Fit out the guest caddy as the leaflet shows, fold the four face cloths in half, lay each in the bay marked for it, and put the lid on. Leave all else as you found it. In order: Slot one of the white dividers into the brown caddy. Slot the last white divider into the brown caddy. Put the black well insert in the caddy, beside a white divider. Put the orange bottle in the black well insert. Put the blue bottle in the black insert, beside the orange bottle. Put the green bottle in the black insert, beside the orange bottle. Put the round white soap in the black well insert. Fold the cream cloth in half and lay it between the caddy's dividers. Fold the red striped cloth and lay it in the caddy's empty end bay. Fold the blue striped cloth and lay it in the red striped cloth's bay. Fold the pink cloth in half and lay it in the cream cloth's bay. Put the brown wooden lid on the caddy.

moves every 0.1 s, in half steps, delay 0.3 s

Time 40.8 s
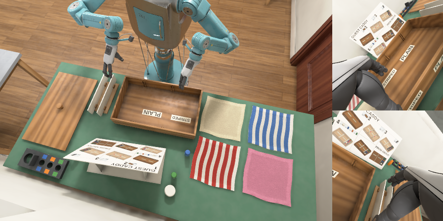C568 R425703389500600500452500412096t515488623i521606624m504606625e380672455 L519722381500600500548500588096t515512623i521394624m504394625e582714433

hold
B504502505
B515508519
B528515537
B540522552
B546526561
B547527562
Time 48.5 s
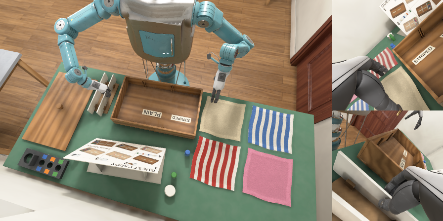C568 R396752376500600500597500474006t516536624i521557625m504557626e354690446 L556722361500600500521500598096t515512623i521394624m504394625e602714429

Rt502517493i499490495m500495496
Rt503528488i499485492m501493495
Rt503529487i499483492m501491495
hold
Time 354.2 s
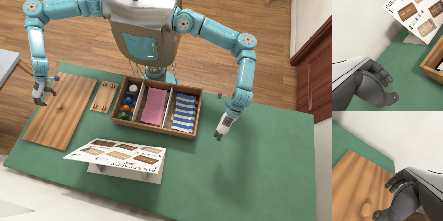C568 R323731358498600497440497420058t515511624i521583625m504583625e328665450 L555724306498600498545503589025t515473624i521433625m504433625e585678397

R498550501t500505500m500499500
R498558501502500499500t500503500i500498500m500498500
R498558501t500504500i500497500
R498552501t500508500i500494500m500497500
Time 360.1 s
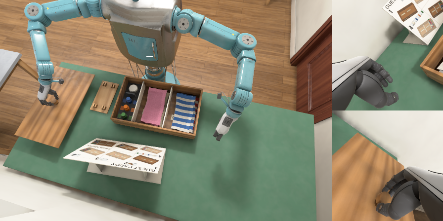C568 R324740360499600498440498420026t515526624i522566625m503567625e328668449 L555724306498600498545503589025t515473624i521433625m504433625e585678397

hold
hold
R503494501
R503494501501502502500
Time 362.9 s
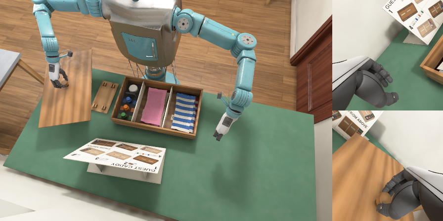C568 R344726383499600498477498403026t514526624i521566626m504568626e327669477 L555724306498600498545503589025t515473624i521433625m504433625e585678397

R551496501500470500500
R552496498500470500500
R554496497502470499500
R553496495502470499500
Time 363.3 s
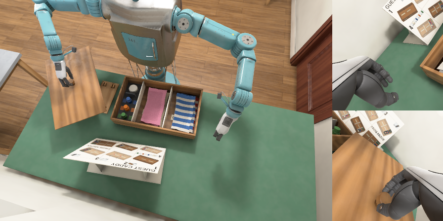C568 R354726385499600498499498400026t514526624i521566626m504568626e328669478 L555724306498600498545503589025t515473624i521433625m504433625e585678397

R554496494500470500500e495488471
R554496494500472500500e496488470
R556494493499474498500t504529490m500488495e498486464
R558496492500474500500
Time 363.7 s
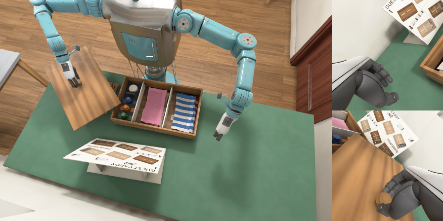C568 R365726384500600499521499402026t514526624i521566626m504568626e327669473 L555724306498600498545503589025t515473624i521433625m504433625e585678397

R560494491500476500500
R560494491500476500500
R560494488500478500500
R560494488500478500500
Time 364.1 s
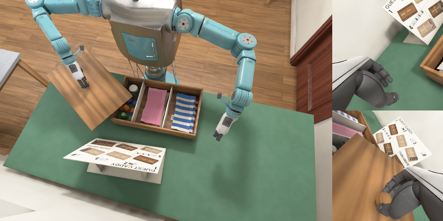C568 R376726382500600499539499408026t515526624i521566626m504567625e327666466 L555724306498600498545503589025t515473624i521433625m504433625e585678397

R562494487499480498500
R563494485499480498500e512486440
R563494485500482500500e518484434
R564494484500484500500e519488436
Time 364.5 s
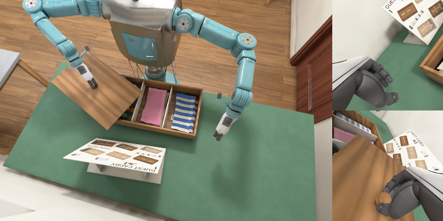C568 R389726380500600499554499416026t515526624i521566626m504567625e327664455 L555724306498600498545503589025t515473624i521433625m504433625e585678397

R566494483499484498500e521490437
R566496483500486500500e525492435
R567494480500486500500e529492435
R567494480500488500500e534492434
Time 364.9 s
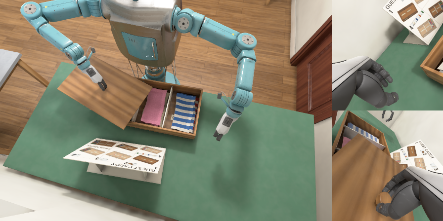C568 R402726377501600499564499423026t515526624i521566626m504567625e330662442 L555724306498600498545503589025t515473624i521433625m504433625e585678397

R569496479499488498500e538496434
R569496479497488499500e542496437
R570496478500490500500e545498437
R570494478500492500500e548500440
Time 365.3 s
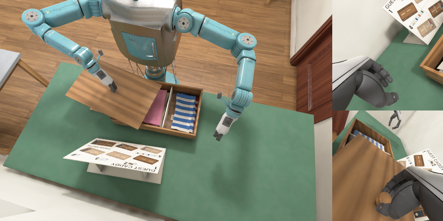C568 R416726373501600500571499429026t516526624i521566626m504567625e337661428 L555724306498600498545503589025t515473624i521433625m504433625e585678397

R570498478500492500500e550502443
R569498476497492499500e553498448
R570496478497494499500e559498450
R571498480499494498500t501529489e556504454
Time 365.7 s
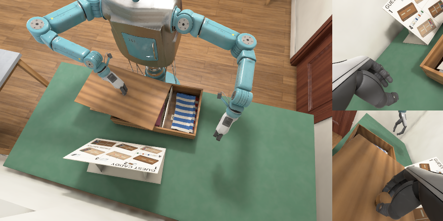C568 R430726368501600500576499435026t516526624i521566626m504567625e346661415 L555724306498600498545503589025t515473624i521433625m504433625e585678397

R570500478500494500500e560502456
R568500477500494500500e560502461
R565496481497494499500e559504466
R563500485499496498500e556506470
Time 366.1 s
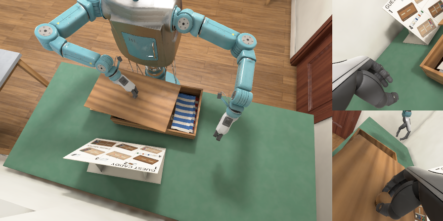C568 R445727364501600500579499439026t515526624i521566626m504567625e358661404 L555724306498600498545503589025t515473624i521433625m504433625e585678397

R559500482499496498500
R556500484
R550498487498498501500
R547498489498498501500
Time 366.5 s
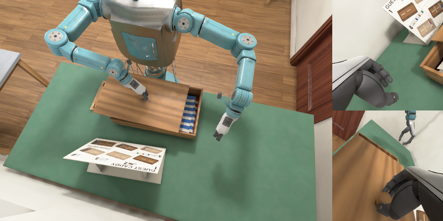C568 R459728360501600500581499441026t514526624i521566626m504567625e370662397 L555724306498600498545503589025t515473624i521433625m504433625e585678397

R541498488
R536498491499498498500
R530498492
R527498494500498500500
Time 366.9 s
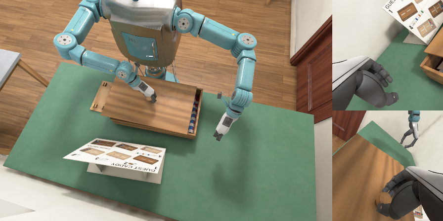C568 R469729357501600499582499443026t514526624i521566626m503567625e380664393 L555724306498600498545503589025t515473624i521433625m504433625e585678397

R522496494500498500500
R518496494
R514496496
R511496498
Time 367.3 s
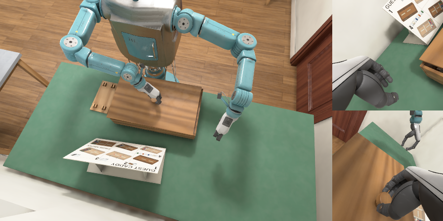C568 R475729355501600500583499444026t514526624i521566626m503567625e386666391 L555724306498600498545503589025t515473624i521433625m504433625e585678397

Re503514498
R503496501
R500496500
R502494499498498501500
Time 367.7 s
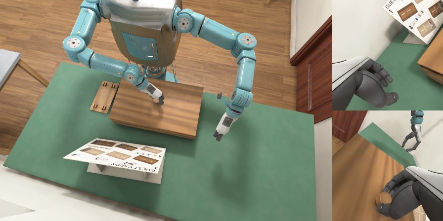C568 R478730354501600500583499444026t514526624i521566626m503567625e390666390 L555724306498600498545503589025t515473624i521433625m504433625e585678397

hold
hold
hold
hold
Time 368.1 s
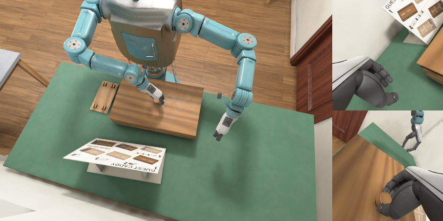C568 R478730354501600499583499445026t514526624i521566626m503567625e390668390 L555724306498600498545503589025t515473624i521433625m504433625e585678397

hold
hold
hold
hold
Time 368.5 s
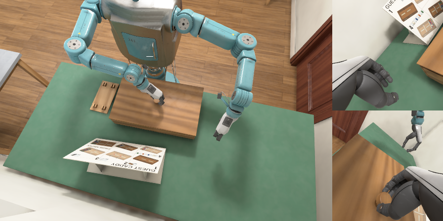C568 R478730354501600499583499445026t514526624i521566626m503567625e390668390 L555724306498600498545503589025t515473624i521433625m504433625e585678397

hold
R499496503
R499498503
R499500503499500498500
